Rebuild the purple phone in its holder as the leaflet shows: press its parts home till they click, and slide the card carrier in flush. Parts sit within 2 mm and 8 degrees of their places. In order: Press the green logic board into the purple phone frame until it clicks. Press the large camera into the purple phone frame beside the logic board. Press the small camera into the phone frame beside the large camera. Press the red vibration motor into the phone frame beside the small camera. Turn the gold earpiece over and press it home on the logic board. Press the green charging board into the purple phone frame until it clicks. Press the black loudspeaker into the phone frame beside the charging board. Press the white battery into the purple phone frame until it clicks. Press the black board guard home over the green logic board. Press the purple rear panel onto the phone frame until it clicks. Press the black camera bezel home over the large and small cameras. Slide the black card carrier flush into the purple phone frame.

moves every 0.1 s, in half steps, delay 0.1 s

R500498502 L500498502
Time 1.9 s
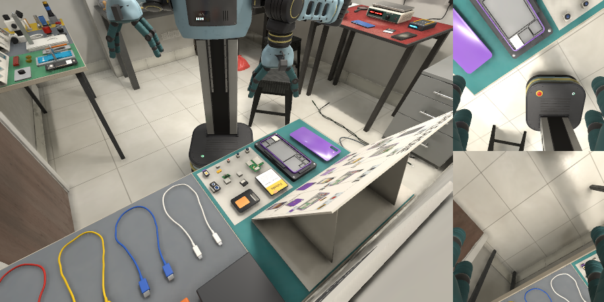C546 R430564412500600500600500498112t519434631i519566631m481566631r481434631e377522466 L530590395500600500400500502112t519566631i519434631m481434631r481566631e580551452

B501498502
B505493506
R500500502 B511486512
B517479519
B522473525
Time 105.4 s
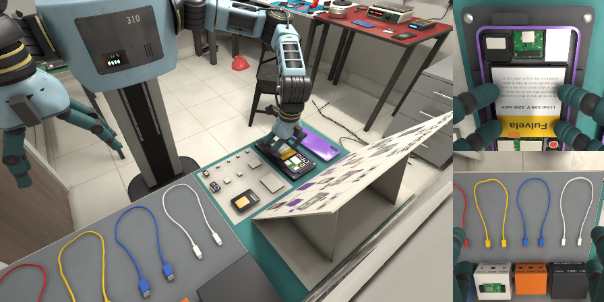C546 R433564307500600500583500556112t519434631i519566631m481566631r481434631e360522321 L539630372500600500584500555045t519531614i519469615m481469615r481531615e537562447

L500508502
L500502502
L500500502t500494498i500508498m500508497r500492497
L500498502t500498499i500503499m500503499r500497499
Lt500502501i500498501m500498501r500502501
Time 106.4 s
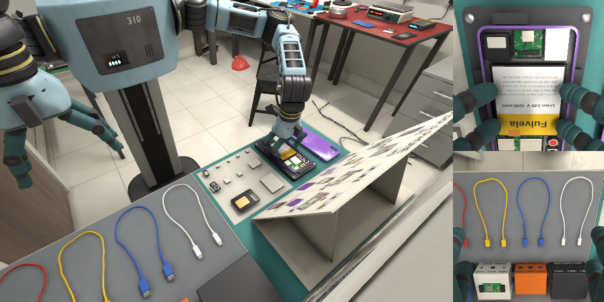C546 R434564307500600500583500556112t519434631i519566631m481566631r481434631e360522321 L539630372500600500584500555050t519533617i519467617m481467617r481533617e537562447

L500496502i500497501m500497501
L500492502t500503501r500502501
L500488502m500497501r500503501
L498488502t500502500r500502500
L498492502i500500499m500500499r500500499
Lt500499499m500501499
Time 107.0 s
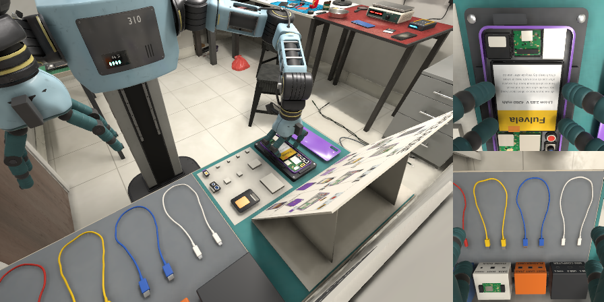C546 R434564307500600500583500556112t519434631i519566631m481566631r481434631e360522321 L539628372500600500584500555054t519535618i519465618m481465618r481535617e537561448

Li500501500
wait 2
L495494495500512500500
L488488488500526500500e501492484
L476484472500542500500
L465486456500556500500t500494496i500506495m500506496r500494496
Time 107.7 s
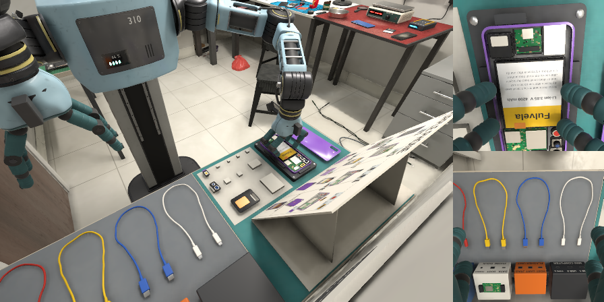C546 R434564307500600500583500556112t519434631i519566631m481566631r481434631e359522321 L537627370500600500590500544052t519534617i519466618m481466617r481534617e537560446

L450488435500568500500t500497499i500503499m500504499r500496499
L440490421500576500500t500496496i500505495m500505496r500495496
L432492409500580500500t500498499i500503499m500503499r500497499
L429496407500582500500t500498498i500502498m500502498r500498498
L427500404498584500500t500498499i500503499m500503499r500497499
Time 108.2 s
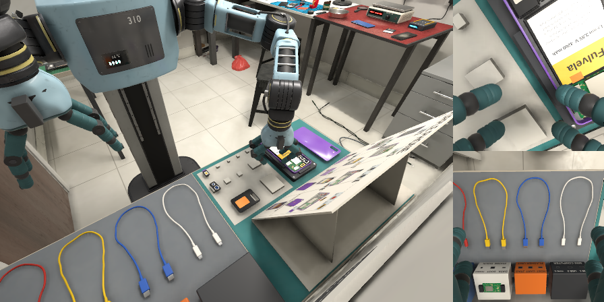C546 R434564307500600500583500556112t519434631i519566631m481566631r481434631e359522321 L525625353500600501600500491041t519528613i519472614m481472614r481528614e533561428

L427502404498584500500t500501500i500499500m500499500r500501500
L429506407498584500500t500498499i500503498m500503498r500497498
L432510411498582500500t500501500i500499499m500499499r500501499
L440514421498578500500
L450518435498570500500t500501500i500499500
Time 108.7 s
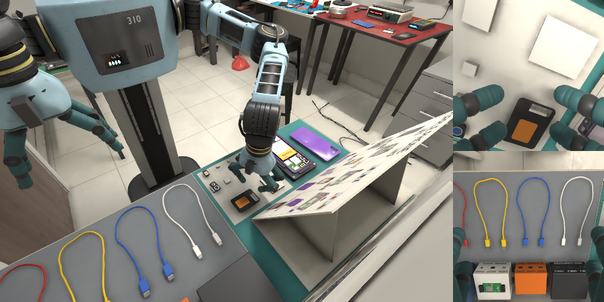C546 R434564307500600500583500556112t519434631i519566631m481566631r481434631e359522321 L511627333500600501576501435040t519528612i519472612m481473612r481527612e523563408

L467522458496554499500
L480524476496538499500
hold
L498508500498510500500
hold
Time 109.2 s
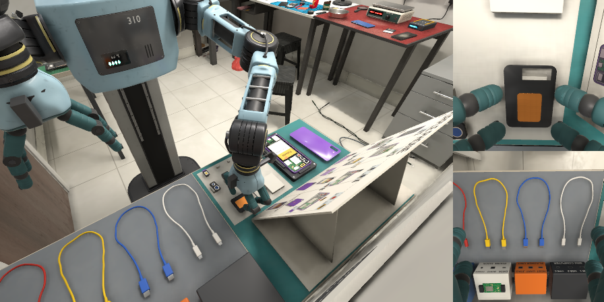C546 R434564307500600500583500556112t519434631i519566631m481566631r481434631e359522321 L506631327500600500556500417040t519528612i519472612m481472612r481528612e517564403

hold
L500500502
hold
L500504502
L500510502
L500516500
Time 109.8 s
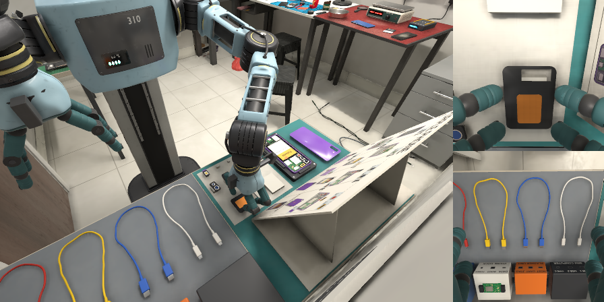C546 R434564307500600500583500556112t519434631i519566631m481566631r481434631e359522321 L506632327500600500555500417040t519528612i519472612m481472612r481528612e517564403

L500516500
L502514500
L500510502
L500506502
hold
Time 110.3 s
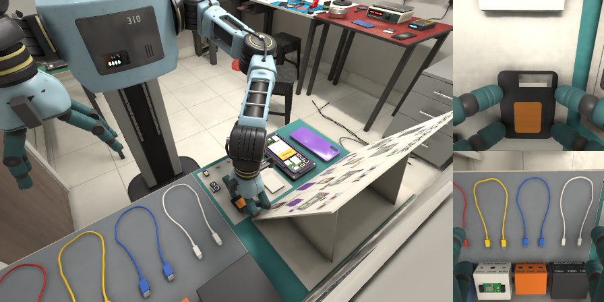C546 R434564307500600500583500556112t519434631i519566631m481566631r481434631e359522321 L506634327500600500555500417040t519528612i519472612m481472612r481528612e516566402

Lt500497497i500503498m500503498
Lt500492497
Lt500501500i500503498m500503498
Lt500503502i500503498m500503498
L499502504i500504499m500504499
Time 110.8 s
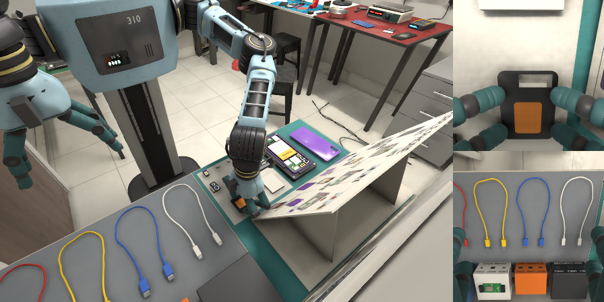C546 R434564307500600500583500556112t519434631i519566631m481566631r481434631e359522321 L506635327500600500555500417035t519526611i519475610m481475610r481528612e516566402

Lt500500499i500501500m500501500r500499500
Lt500497498i500503499m500503499r500496499
Lt500494497i500506497m500506497r500492497
Lt500494497i500508496m500508496r500490496
hold
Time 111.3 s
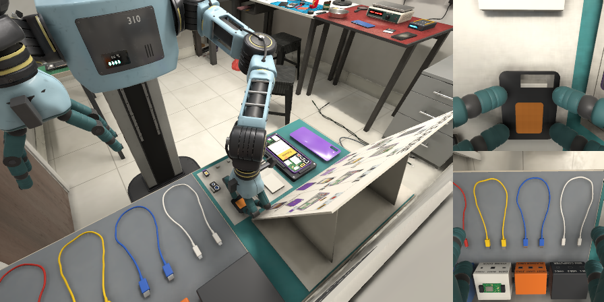C546 R434564307500600500583500556112t519434631i519566631m481566631r481434631e359522321 L506635327500600500555500417032t519525610i519476609m481476609r481525610e516566402

Lt500494497i500508496m500508496r500492497
Lr500493497
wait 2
L500494502
L501486504
L509472510
L521464518
L543460534
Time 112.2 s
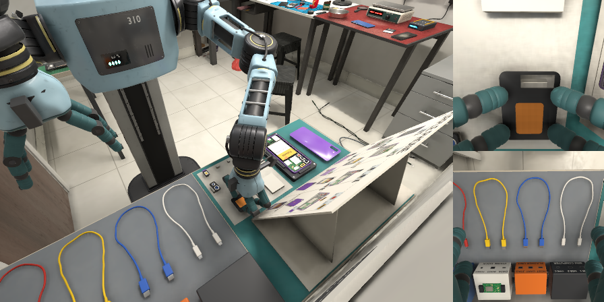C546 R434564307500600500583500556112t519434631i519566631m481566631r481434631e359522321 L507632328500600500555500417031t519524610i519477609m481476609r481525610e518564404

L563464549
L582472565
L595478575
L602486580
L602494580
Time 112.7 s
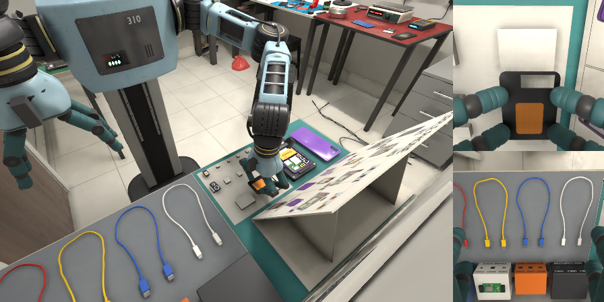C546 R434564307500600500583500556112t519434631i519566631m481566631r481434631e359522321 L522626339500600499555499417031t519524610i519477609m481476609r481525610e529561417

L600500580
L595506575
L582510565
L568514554t500495497i500508496m500508496r500492496
L544518538t500497498m500508496
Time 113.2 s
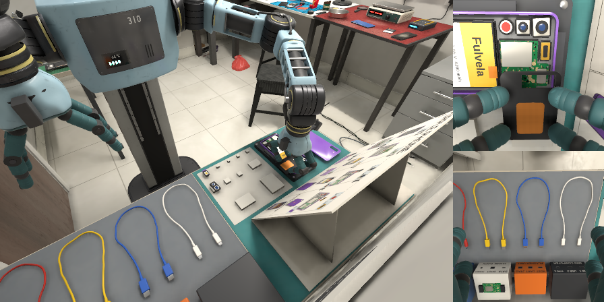C546 R434564307500600500583500556112t519434631i519566631m481566631r481434631e359522321 L543627354500600499555500417026t519521608i519478609m481478609r481526611e534560431

L525520522
L511516510
Li500505497
hold
hold
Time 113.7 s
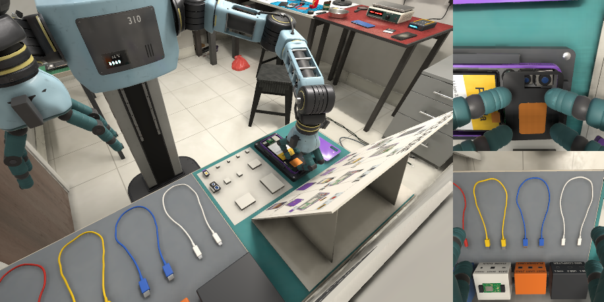C546 R434564307500600500583500556112t519434631i519566631m481566631r481434631e359522321 L547630358500600500555500417024t519520607i519479608m481479608r481527611e535561433

L498498502
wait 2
L492494511500500498500m500506497
L486490522501500496500t500502501i500502499m500503499r500493497
L477484539501500492500t500505503i500497502m500498502r500497499
L472482548504498489500t500508505i500493504m500494504r500501501e511480542
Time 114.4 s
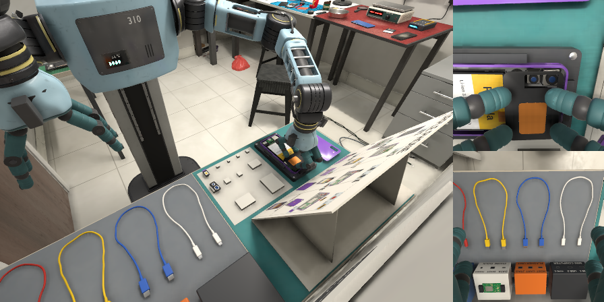C546 R434564307500600500583500556112t519434631i519566631m481566631r481434631e359522321 L546629361503600500555499417026t519521608i519479609m481478609r481527611e536561436

L472482548504498489500i500492504m500493504e509480540
L477486539t500505503m500493503r500503501e506488527
L486490524503500496500t500504502i500497501m500497501r500501501
hold
hold
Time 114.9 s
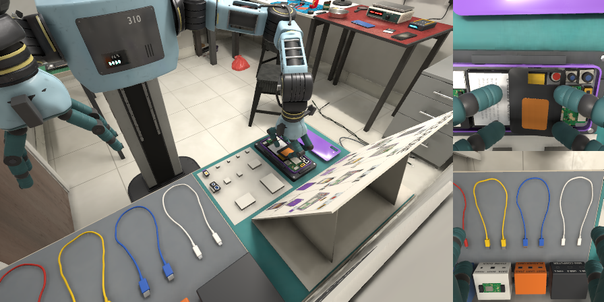C546 R434564307500600500583500556112t519434631i519566631m481566631r481434631e359522321 L542626368508600502556497417040t519528612i519472612m481472613r481529613e537558443

Lt500502501r500499499
hold
hold
L498492502r500498498
L498482500500500502500
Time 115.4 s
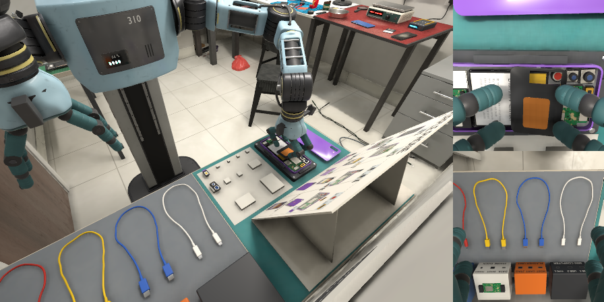C546 R434564307500600500583500556112t519434631i519566631m481566631r481434631e359522321 L542626368508600502556497417041t519529613i519472612m481472613r481529614e537558443

L496466499499500506500r500498498
L492454497499500508500t500501500r500498498
L492446497496500510500t500500499r500499499
L492444497496500510500t500499499r500501500
L494454499497500508500r500501501
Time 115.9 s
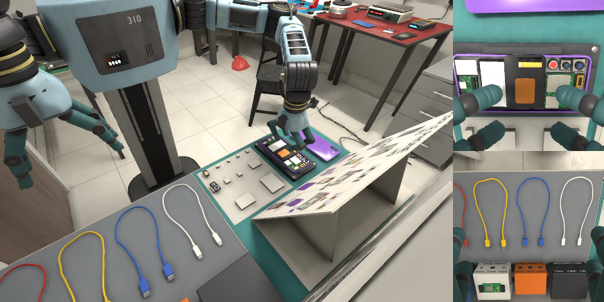C546 R434564307500600500583500556112t519434631i519566631m481566631r481434631e359522321 L541617367503600500556499417040t519528612i519472612m481472613r481527612e537555444

L494466499499500506500
L496480499
hold
hold
L498498502
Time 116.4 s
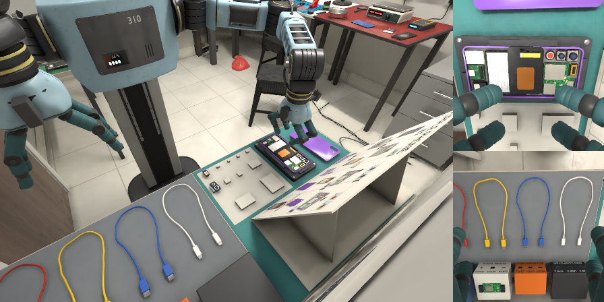C546 R434564307500600500583500556112t519434631i519566631m481566631r481434631e359522321 L540613367500600500556500417040t519528612i519472612m481472613r481528612e538554444

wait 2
L499508504
L499518504
L501536506
L503548509
L505558509
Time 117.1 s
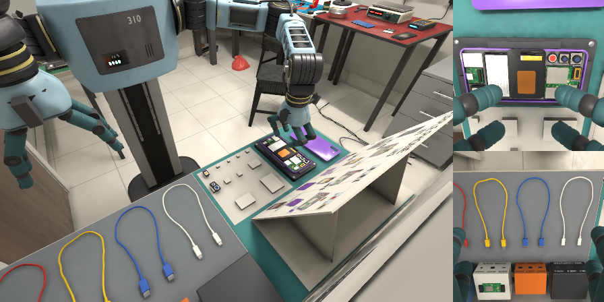C546 R434564307500600500583500556112t519434631i519566631m481566631r481434631e359522321 L540618368500600500556500417040t519528612i519472612m481472613r481528612e537556444

L504558511
L503550509
L501536506
L499520504
L498508502
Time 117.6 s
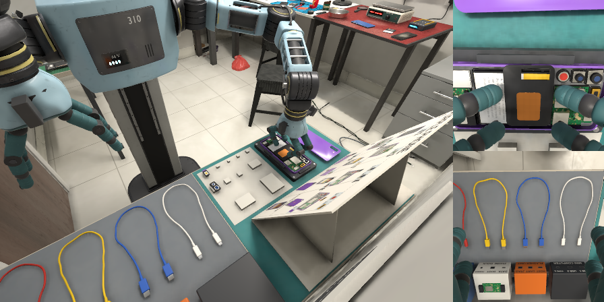C546 R434564307500600500583500556112t519434631i519566631m481566631r481434631e359522321 L541628369500600500556500417040t519528612i519472612m481472613r481528612e537559445

hold
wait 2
L500506502t500498499i500502499m500502499r500498499
L500512500t500496499i500506498m500506498r500494498
L500516500t500499499i500502499m500502499r500498499
L498514500t500498499i500504498m500504498r500496498
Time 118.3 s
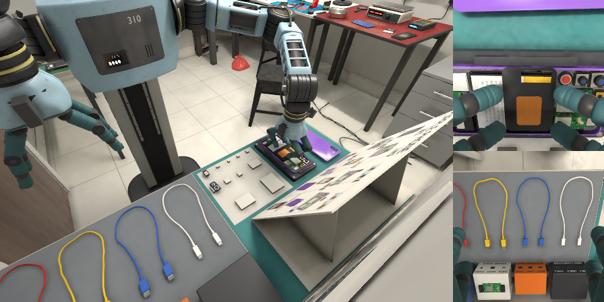C546 R434564307500600500583500556112t519434631i519566631m481566631r481434631e359522321 L541629369500600500556500417035t519526611i519475611m481475611r481525611e537560444

L498510502t500502500i500498500m500498500r500502500
L498506502t500501500
L500504502i500497501
Lt500497498i500501499m500501499r500499499
hold
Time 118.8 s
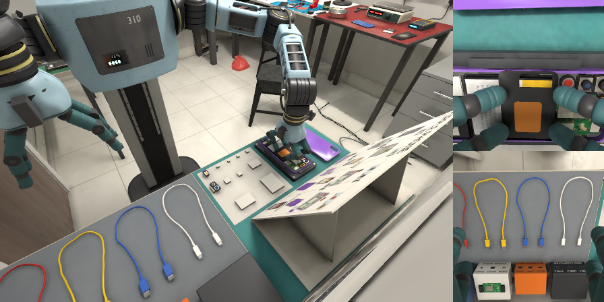C546 R434564307500600500583500556112t519434631i519566631m481566631r481434631e359522321 L541631369500600500556500417035t519526611i519475610m481475610r481526611e537560444

Lt500499500r500499500
Lt500498499i500503498m500503498r500497498
Lt500497498i500506497m500506497r500494497
Lt500496497i500506497m500506497r500493496
Lt500496498i500505498m500505498r500494497
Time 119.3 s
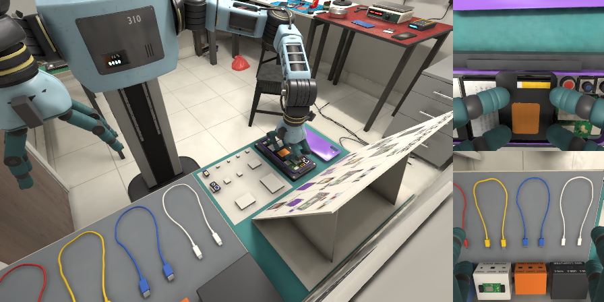C546 R434564307500600500583500556112t519434631i519566631m481566631r481434631e359522321 L541632369500600500556500417026t519522608i519480607m481480607r481521608e537560444

L498498502t500501501i500496502m500496502r500503501
hold
hold
hold
Li500498501
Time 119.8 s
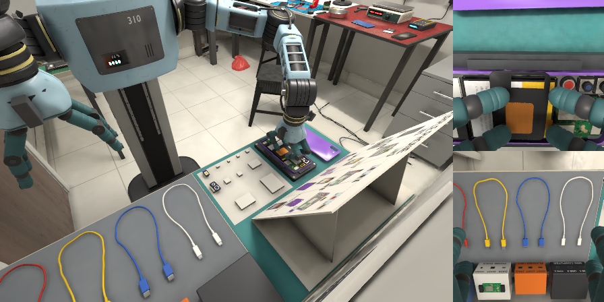C546 R434564307500600500583500556112t519434631i519566631m481566631r481434631e359522321 L541631369500600500556500417030t519523609i519477608m481477608r481523609e537560444

hold
L498498502
L500496502i500498502
L500492502t500502501i500496503m500496502r500502501
L500490502i500496502m500497501
L498490502t500504502i500496502m500497502r500503502
L495490505500504500500i500498501
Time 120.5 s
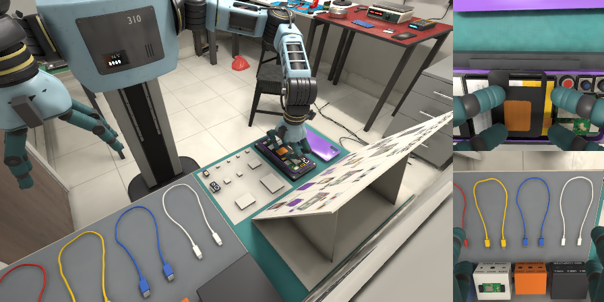C546 R434564307500600500583500556112t519434631i519566631m481566631r481434631e359522321 L541630369500600500556500417036t519525610i519474611m481474610r481525610e537560444

L492492509500506500500t500502501
L492496511500506500500
L494498509i500501500
Li500501500
L497498504i500500499
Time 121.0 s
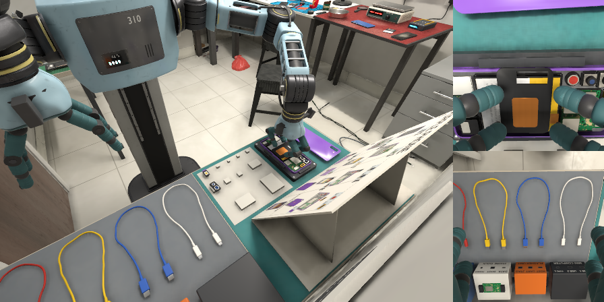C546 R434564307500600500583500556112t519434631i519566631m481566631r481434631e359522321 L540629371500600500553500415037t519527611i519473611m481473611r481526611e537560446

Li500499500
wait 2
L499504504
L497508504
L497510504500498500500
L497510504
L500508502
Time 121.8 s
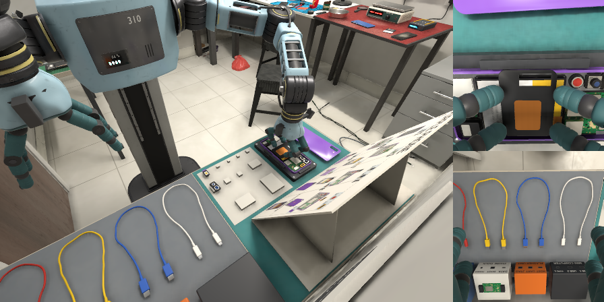C546 R434564307500600500583500556112t519434631i519566631m481566631r481434631e359522321 L540631371500600500554500416038t519527611i519473611m481473611r481526611e537560446

L500506502
hold
hold
Lt500497498i500503498m500503498r500497498
hold
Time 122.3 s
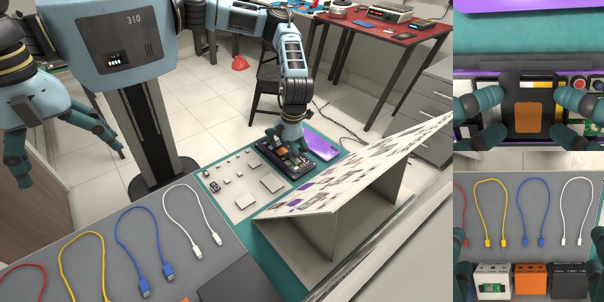C546 R434564307500600500583500556112t519434631i519566631m481566631r481434631e360522321 L540631371500600500554500416037t519526611i519473611m481474611r481526611e537560446

Lt500499500i500501500m500501500r500499500
Lt500498499i500504498m500504498r500496498
Lt500497499i500505498m500505498r500495498
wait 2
L498498502
L498492502
L500486500
L503484496
L509486481
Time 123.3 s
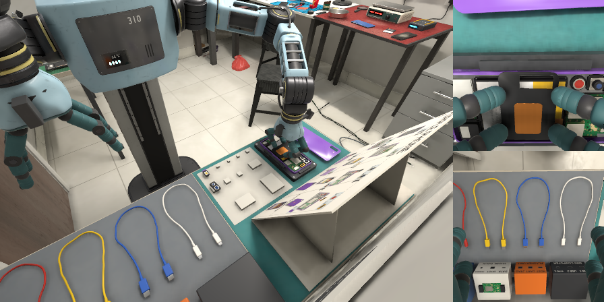C546 R434564307500600500583500556112t519434631i519566631m481566631r481434631e359522321 L540630371500600500554500416034t519525610i519475610m481475610r481525610e537560446

L518490463
L529494446500498500500
L535498439
L529504450
L518506465498498498500
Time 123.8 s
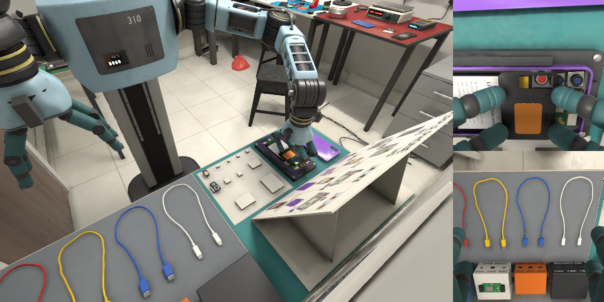C546 R434564307500600500583500556112t519434631i519566631m481566631r481434631e359522321 L546629362499600501555501416034t519525610i519475610m481475610r481525610e535561435

L509504481
hold
hold
hold
hold
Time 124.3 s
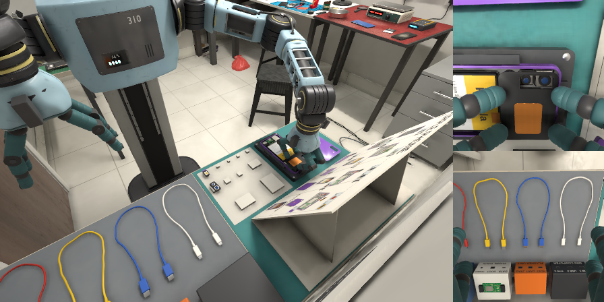C546 R434564307500600500583500556112t519434631i519566631m481566631r481434631e359522321 L547630358500600500555500417034t519525610i519475610m481475610r481525610e535561433

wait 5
L498502502
L498506502
L498508502
L500508502
L500512502
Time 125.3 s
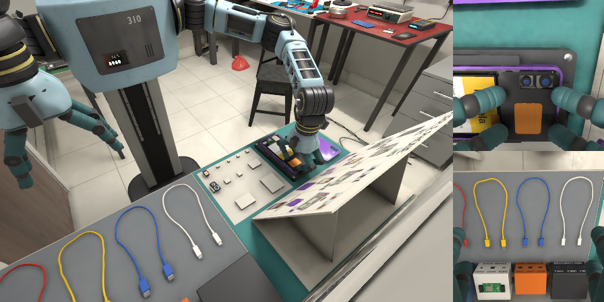C546 R434564307500600500583500556112t519434631i519566631m481566631r481434631e359522321 L547631358500600500555500417034t519525610i519475610m481475610r481525610e535562433

L500514500
L498520502
L498526502
L500526502
L500524502
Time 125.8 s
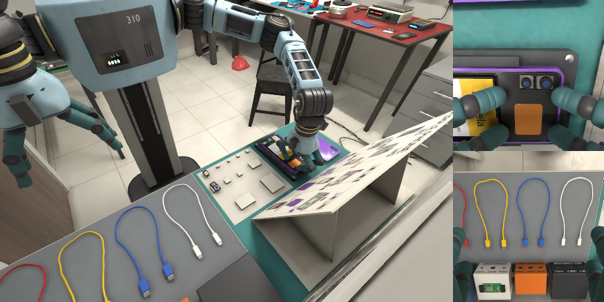C546 R433564307500600500583500556112t519434631i519566631m481566631r481434631e360522321 L547632358501600499555499417033t519525609i519475609m481475609r481525609e534562433

L500516502t500496499i500505498m500505498r500494498
L500506502
L500502502
L500498502
Lt500498500i500503500m500503500r500497500
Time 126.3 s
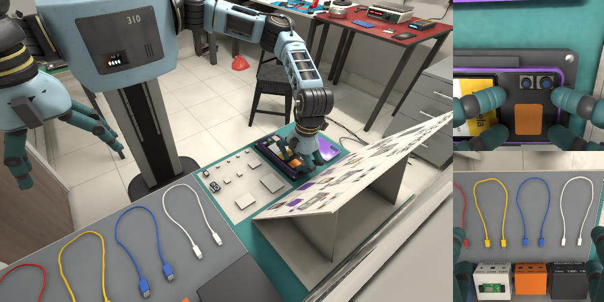C546 R434564307500600500583500556112t519434631i519566631m481566631r481434631e360522321 L547632358500600500555500417033t519524609i519475609m481475609r481525609e535562433

Lt500502502i500500502m500500502r500501502
L500498502t500504503i500497503m500497503r500504503
Lt500504503i500496503m500496503r500504503
L500500500t500505503m500495503r500505503
Lt500505503i500495503r500505503
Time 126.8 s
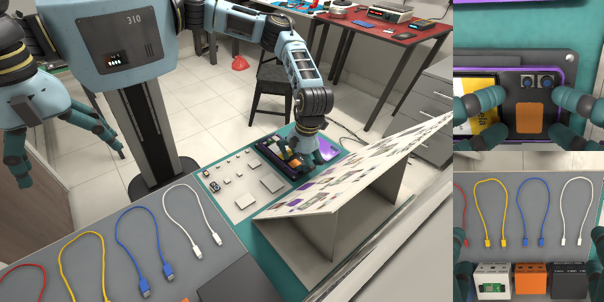C546 R434564307500600500583500556112t519434631i519566631m481566631r481434631e359522321 L547631358500600500555500417035t519525611i519474611m481474611r481525611e535562433

Lm500495503
Lt500506503i500495503m500495503r500506503
Li500495502m500495502
Lt500506503i500495502m500495502r500507503
L500504502t500505502r500506502
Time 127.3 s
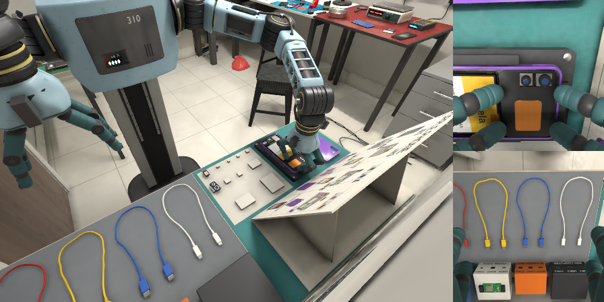C546 R434564307500600500583500556112t519434631i519566631m481566631r481434631e360522321 L548631358500600500555499417042t519530614i519472613m481472613r481527613e535562433

L497500504t500499499m500496501
L497494504t500498498r500499499
L497490504t500498498
Li500497501r500498498
Li500500499m500500499r500499499
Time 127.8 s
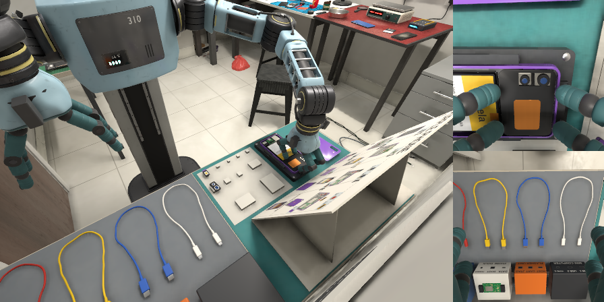C546 R434564307500600500583500556112t519434631i519566631m481566631r481434631e359522321 L547630358500600500555500417043t519528613i519470614m481470614r481529613e535561433

L500496502i500502498m500501499
hold
Li500501499
hold
L500494502500494500500
L499486504500486500500
L506478511500468500500
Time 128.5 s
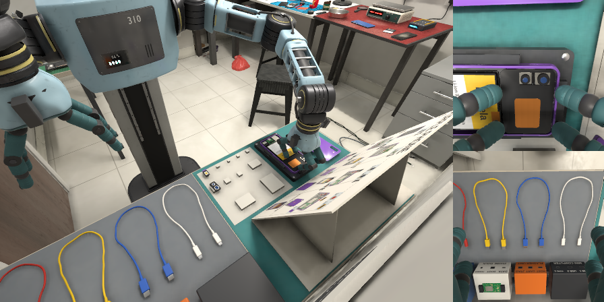C546 R434564307500600500583500556112t519434631i519566631m481566631r481434631e359522321 L548629358500600500557500418040t519528612i519472613m481471613r481529613e535561433

L514474525500450500500
L522474536500434500500t500512512i500486515m500487515r500513515
L527478545500426500500t500523519i500480518m500481518r500519518
L530484550500422500500i500483515r500517515
L533488554500422500500t500511507i500488507m500488507r500513507
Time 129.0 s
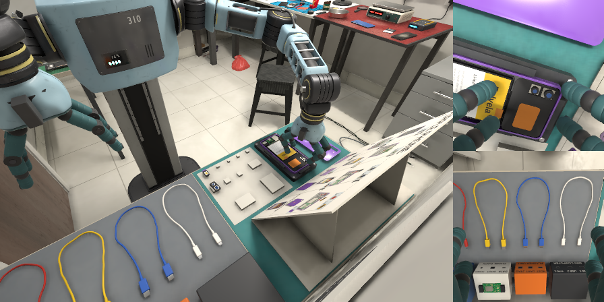C546 R434564307500600500583500556112t519434631i519566631m481566631r481434631e359522321 L552624364500600500585500447071t519545628i519458627m481458627r481542627e537559440

L535492555500422500500
L535496555500422500500
L535498555500422500500
L533500554500422500500e502490537
L532502552500422500500
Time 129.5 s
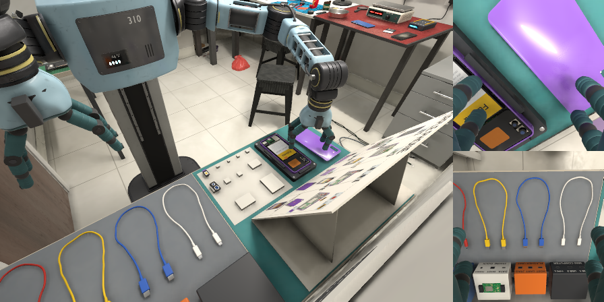C546 R434564307500600500583500556112t519434631i519566631m481566631r481434631e359522321 L559623376500600500600500502086t519551631i519449631m481449631r481551631e537558450

L530504548500422500500
L524508539500430500500
L516512527500444500500
L508512515500462500500
hold
